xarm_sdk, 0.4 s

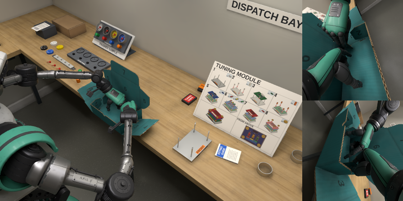R 563 -106 922, 51 1 -86, 28 94 18, 0, tips 12 44 124, 16 55 126, 7 45 63, -10 43 56, -22 42 51. L 546 -9 894, 0 0 -100, -31 95 0, 67, tips 15 10 123, 15 -102 124, 6 -43 74, -10 -41 66, -22 -39 60. Base. Camera -51 -802 1886, 54 50 -68, 68 -73 0
right.set_servo_cartesian([563.1, -106.2, 921.9, 168.2, 28.6, 157.6])
right.set_gripper_position(0)
right.move_thumb(12.4, 43.6, 123.8)
right.move_index(16.5, 55.3, 126.2)
right.move_middle(6.6, 44.7, 62.9)
right.move_ring(-10.2, 42.7, 55.6)
right.move_little(-22.0, 42.0, 50.8)
left.set_servo_cartesian([546.5, -9.4, 893.8, -179.9, 0.1, -161.8])
left.set_gripper_position(597)
left.move_thumb(14.8, 9.6, 122.6)
left.move_index(14.8, -102.3, 124.5)
left.move_middle(6.0, -43.3, 74.1)
left.move_ring(-9.8, -40.5, 66.2)
left.move_little(-21.6, -39.5, 59.7)
base.move(0.0, 0.0, 0.0)

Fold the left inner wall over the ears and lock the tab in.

right.set_servo_cartesian([563.9, -104.6, 914.2, 168.7, 27.7, 158.2])
right.set_gripper_position(5)
right.move_thumb(23.4, 66.6, 112.9)
right.move_index(21.5, 28.3, 113.2)
right.move_ring(-10.6, 42.1, 56.1)
right.move_little(-21.6, 42.0, 50.8)
left.set_servo_cartesian([543.9, 9.7, 937.5, -181.3, -0.2, -161.3])
left.set_gripper_position(373)
left.move_thumb(15.1, -9.2, 124.7)
left.move_index(14.6, -86.2, 125.3)
left.move_middle(6.0, -43.3, 74.2)
left.move_little(-21.0, -39.2, 58.9)
